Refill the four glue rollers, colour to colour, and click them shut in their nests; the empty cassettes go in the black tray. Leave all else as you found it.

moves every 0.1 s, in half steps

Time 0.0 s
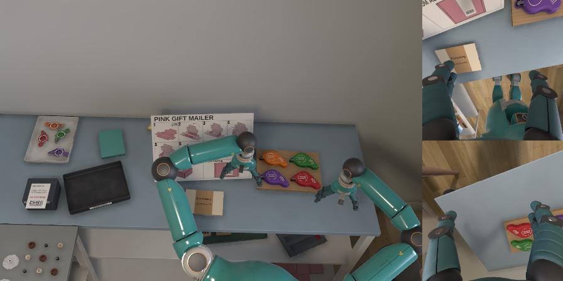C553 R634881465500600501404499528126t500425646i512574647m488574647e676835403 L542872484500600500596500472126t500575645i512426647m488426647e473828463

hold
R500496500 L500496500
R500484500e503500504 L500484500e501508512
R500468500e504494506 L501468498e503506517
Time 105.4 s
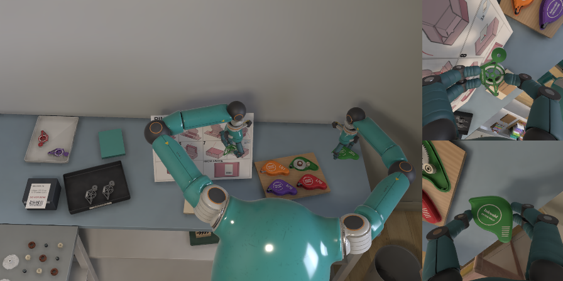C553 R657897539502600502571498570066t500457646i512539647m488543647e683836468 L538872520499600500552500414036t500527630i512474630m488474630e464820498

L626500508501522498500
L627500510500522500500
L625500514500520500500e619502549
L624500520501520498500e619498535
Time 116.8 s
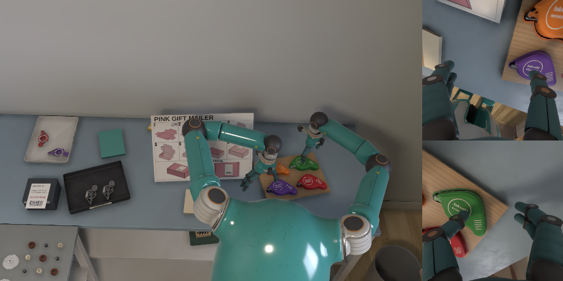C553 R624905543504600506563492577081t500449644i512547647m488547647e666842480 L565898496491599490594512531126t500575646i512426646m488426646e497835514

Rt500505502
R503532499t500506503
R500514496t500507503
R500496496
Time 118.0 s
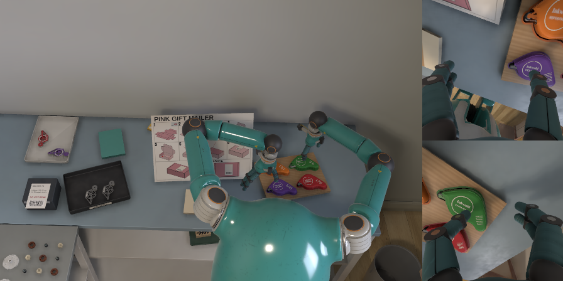C553 R624900542508599509563488577078t500452646i512547647m488547647e668839480 L565898497491599490594512531126t500575646i512426646m488426646e497835514

R494484495499500502500
R486492488496500503500
R471502474493498505500
R456506462489498508500
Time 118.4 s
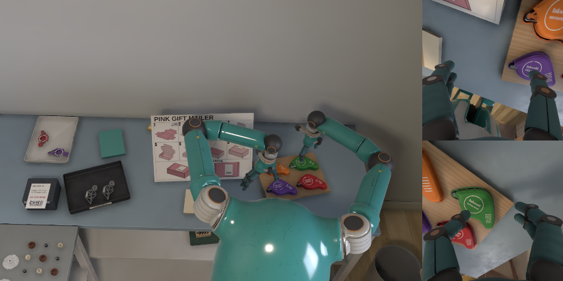C553 R619899538505600506563493577079t500451645i512547647m488547647e667838480 L565898497491599490594512531126t500575646i512426646m488426646e497835514

R462506465489500508500
R474504476493498505500
R488504487
R496502496499500502500
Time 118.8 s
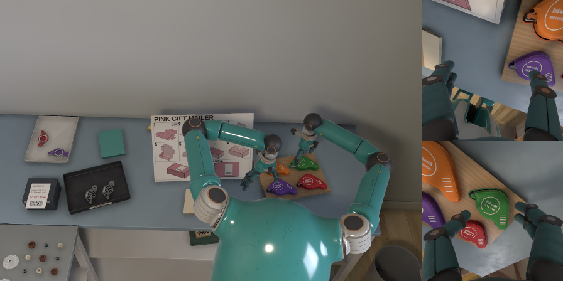C553 R614900533502600502562498578079t500451645i512547647m488547647e667840480 L565898497491599490594512531126t500575646i512426646m488426646e497835514

hold
hold
hold
R511504510501500498500
R521508520504500496500
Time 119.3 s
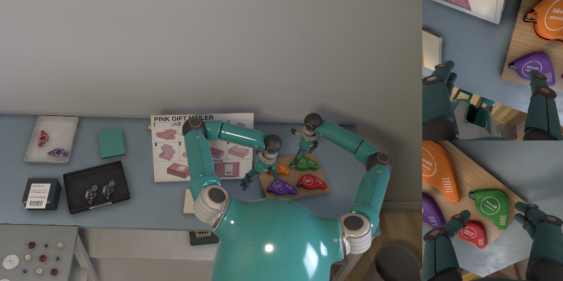C553 R614900533501600502563498578079t500451645i512547647m488547647e667840480 L565898497491599490594512531126t500575646i512426646m488426646e497835514

R535512533510500494500
R545514540512500490500
R534516531508500493500
R518516518504500496500
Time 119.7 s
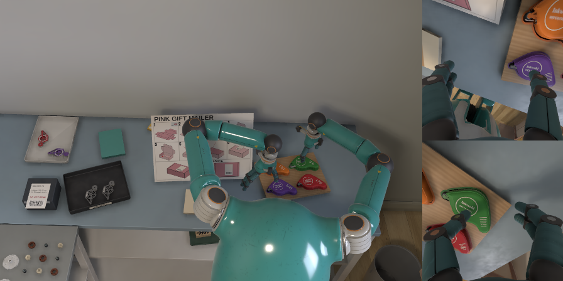C553 R622903541507599508562489577079t500451645i512547647m488547647e667840480 L565898497491599490594512531126t500575646i512426646m488426646e497835514

R509522509
R504524504
R505532503
R504538504t500502501
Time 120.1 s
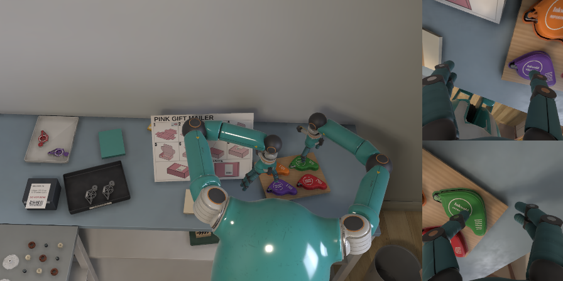C553 R624905543507599508562489578081t500449644i512547647m488547647e667841480 L565898496491599490594512531126t500575646i512426646m488426646e497835514

R505544503t500503502
R505548503t500505502
R505550503
Rt500506503
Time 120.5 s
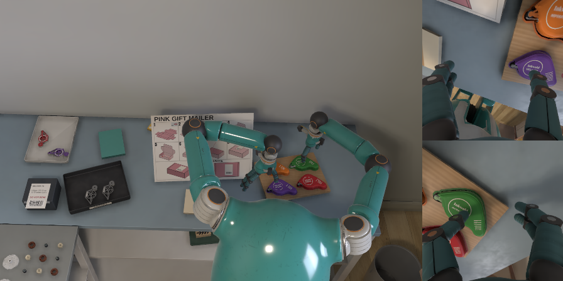C553 R624905543504600506562493578081t500449644i512547647m488547647e666842480 L565898496491599490594512531126t500575646i512426646m488426646e497835514

R503534499509502491500t500507503 L502500505
R502516496
R500498496t500506502
R499482497
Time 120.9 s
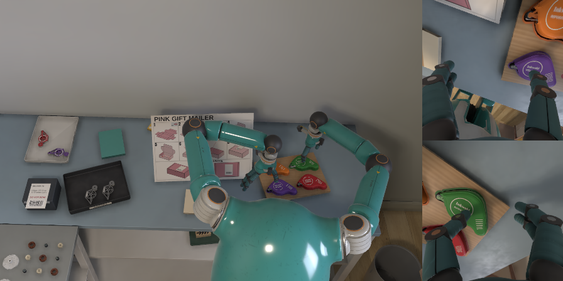C553 R623904542505600506562492578078t500452646i512547647m488547647e667841480 L565898497491599489594512531126t500575646i512426646m488426646e497835514

R501482498t500504501
Rt500499500
Rt500497499
hold
